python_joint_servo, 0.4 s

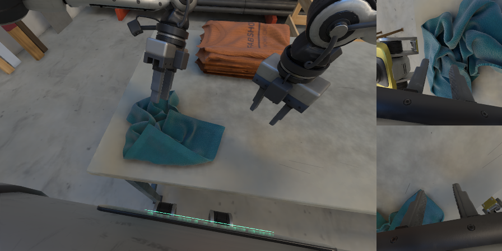R joints 111 42 -111 121 -81 74 -66, 366 -136 935, 1 3 -100, -64 -77 -3, 46. L joints 99 23 -107 85 -56 104 -48, 373 122 943, -55 17 -82, 78 -25 -58, 36. Torso joints 379. Base. Head 9 57. Camera 109 10 1238, 53 8 -84, 15 -99 0
right.servo_j([1.933, 0.738, -1.942, 2.113, -1.407, 1.298, -1.146])
right.gripper.move(0.046)
left.servo_j([1.730, 0.398, -1.865, 1.484, -0.986, 1.816, -0.832])
left.gripper.move(0.036)
torso.move(0.379)
base.move(0.000, 0.000, 0.000)
head.move(0.151, 0.999)

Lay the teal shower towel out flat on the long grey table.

right.servo_j([1.859, 0.676, -1.933, 2.090, -1.466, 1.242, -1.349])
left.servo_j([1.688, 0.403, -1.894, 1.508, -0.994, 1.804, -0.839])
